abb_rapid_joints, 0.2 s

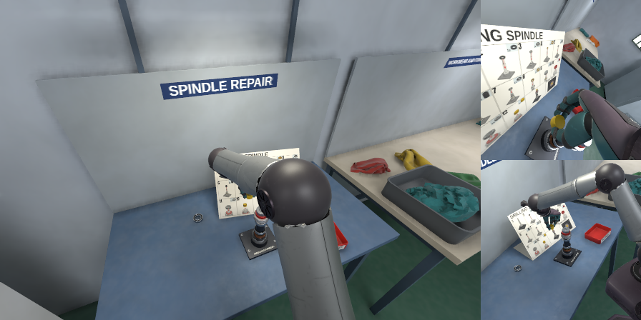R joints -31 34 -1 81 -38 72 107, 569 169 212, -1 0 -100, 47 -88 0, 19, tips 15 27 124, 25 61 125, 6 62 125, -10 43 56, -22 42 51. Torso joints 663. Base. Camera 30 163 765, 81 7 -58, 8 -100 0
MoveAbsJ [-31.2,34.1,-1.0,80.9,-38.4,71.7,106.7], vmax, fine, tool0;
g_MoveTo 19.1;
Set_thumb [15.3,27.3,124.4];
Set_index [24.5,61.0,125.3];
Set_middle [6.2,61.7,125.1];
Set_ring [-10.1,43.5,56.2];
Set_little [-22.0,41.9,50.9];
Set_torso [663.3];
Set_base [0.0,0.0,0.0];

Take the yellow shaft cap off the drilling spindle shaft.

MoveAbsJ [-31.9,40.0,-2.0,82.1,-39.8,65.3,111.4], vmax, fine, tool0;
g_MoveTo 3.6;
Set_thumb [18.6,53.6,115.3];
Set_index [21.7,47.4,120.1];
Set_middle [5.3,47.8,119.1];
Set_ring [-10.4,43.0,55.9];
Set_little [-21.3,41.1,51.3];
Set_base [-0.1,0.0,0.0];
